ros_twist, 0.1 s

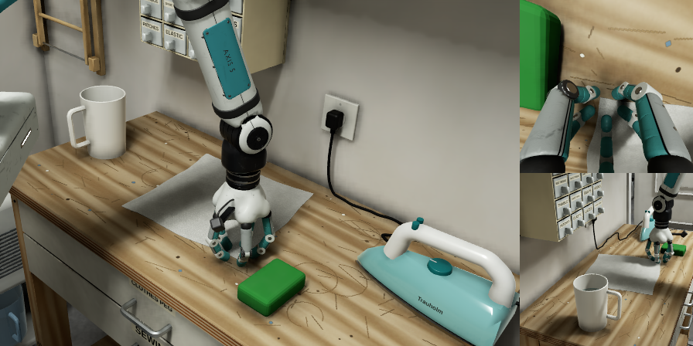R 493 226 15, 0 0 -100, -14 99 0, 38, tips 0 -29 146, 25 -8 146, 15 21 146, -15 22 146, -25 -8 146. Camera 412 -636 676, 11 86 -49, 99 -9 7

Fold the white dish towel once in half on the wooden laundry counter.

twist: {linear: {x: -0.002, y: 0.009, z: -0.003}, angular: {x: 0.00, y: 0.00, z: 0.00}}
gripper: {position: 0.032}
thumb: {thumb_x: 0.000, thumb_y: 0.020, thumb_z: -0.002}
index: {index_x: -0.011, index_y: 0.004, index_z: -0.003}
middle: {middle_x: -0.012, middle_y: -0.017, middle_z: -0.002}
ring: {ring_x: 0.011, ring_y: -0.016, ring_z: -0.001}
little: {little_x: 0.011, little_y: 0.004, little_z: -0.003}
